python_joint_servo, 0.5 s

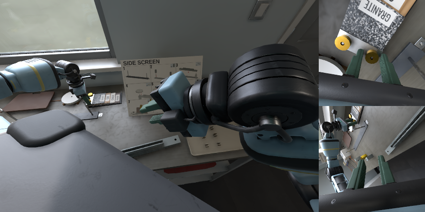R joints 91 2 -53 123 -109 86 106, 313 138 328, -1 74 -67, 0 -67 -74, 26. L joints 71 84 -64 78 -91 72 -41, 400 644 46, 0 0 -100, -57 -82 -1, 34. Torso joints 427. Base. Head 29 49. Camera 172 37 553, 58 31 -75, 48 -88 0
right.servo_j([1.588, 0.043, -0.931, 2.146, -1.896, 1.495, 1.851])
right.gripper.move(0.026)
left.servo_j([1.243, 1.465, -1.119, 1.367, -1.587, 1.258, -0.716])
left.gripper.move(0.034)
torso.move(0.427)
base.move(0.000, 0.000, 0.000)
head.move(0.498, 0.851)

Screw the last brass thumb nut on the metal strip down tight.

left.servo_j([1.230, 1.465, -1.105, 1.365, -1.582, 1.257, -0.337])
